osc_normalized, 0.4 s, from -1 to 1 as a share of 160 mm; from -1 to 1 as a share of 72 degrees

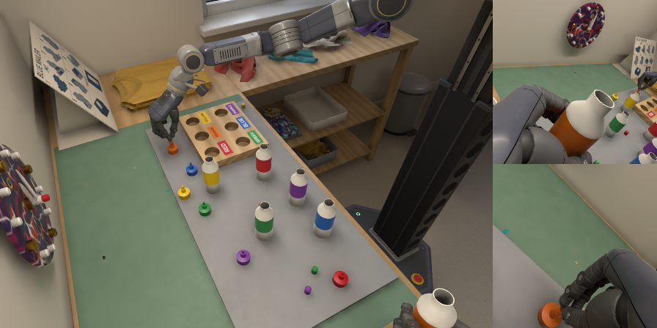R 676 -375 77, 0 0 -100, 99 17 0, 0, tips 15 40 124, 24 51 126, 6 52 125, -10 40 66, -22 39 59. L 524 375 261, -29 -81 -50, -94 34 -1, 19, tips 16 -29 124, 24 -61 125, 5 -63 125, -10 -43 56, -22 -42 51. Base. Camera 805 423 731, -31 -63 -71, -89 45 -1

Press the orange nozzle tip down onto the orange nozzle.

[-0.001, -0.002, -0.017, 0.000, 0.000, 0.000, 1.00, 0.007, 0.052, -0.017, -0.012, -0.033, -0.010, -0.006, -0.025, -0.011, 0.000, 0.000, -0.017, 0.004, 0.000, -0.015, 0.000, 0.000, 0.000, 0.000, 0.000, 0.000, 0.93, 0.000, 0.000, 0.000, 0.000, 0.000, 0.000, 0.000, 0.000, 0.000, 0.000, 0.000, 0.000, 0.000, 0.000, 0.000, 0.000, 0.000, 0.000]
